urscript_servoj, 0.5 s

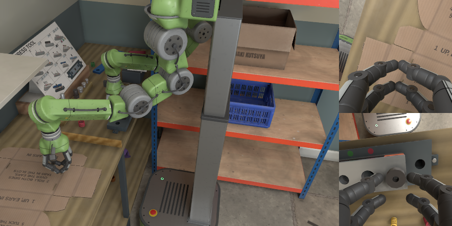R joints -36 -31 64 74 50 -135 1, 354 2 88, 0 0 -100, 9 100 0, 33, tips 19 -24 146, 18 25 146, -18 24 147, -18 -23 147. L joints 40 -16 76 49 126 139 -69, 400 467 150, 0 0 -100, 91 41 0, 0, tips 18 10 146, 18 -3 146, -18 -6 146, -18 7 146. Torso joints 770. Base. Camera -97 1131 985, 13 -78 -62, -98 -19 3
servoj([-0.6296, -0.5420, 1.1104, 1.2863, 0.8774, -2.3556, 0.0230]) # right
rq_move(188) # right
set_thumb([0.019, -0.024, 0.146]) # right
set_index([0.018, 0.025, 0.146]) # right
set_middle([-0.018, 0.024, 0.147]) # right
set_ring([-0.018, -0.023, 0.147]) # right
servoj([0.6978, -0.2843, 1.3199, 0.8586, 2.2068, 2.4293, -1.2118]) # left
rq_move(255) # left
set_thumb([0.018, 0.010, 0.146]) # left
set_index([0.018, -0.003, 0.146]) # left
set_middle([-0.018, -0.006, 0.146]) # left
set_ring([-0.018, 0.007, 0.146]) # left
set_torso([0.770])
set_base([0.000, 0.000, 0.0000])

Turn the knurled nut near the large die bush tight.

servoj([-0.6860, -0.4518, 0.9604, 1.3933, 0.9392, -2.4413, -0.9779]) # right
rq_move(189) # right
set_thumb([0.019, -0.025, 0.147]) # right
set_index([0.018, 0.024, 0.146]) # right
set_ring([-0.018, -0.024, 0.147]) # right
set_thumb([0.018, 0.008, 0.146]) # left
set_index([0.018, 0.001, 0.145]) # left
set_middle([-0.018, -0.003, 0.145]) # left
set_ring([-0.018, 0.004, 0.145]) # left
set_base([0.000, 0.000, 0.0001])
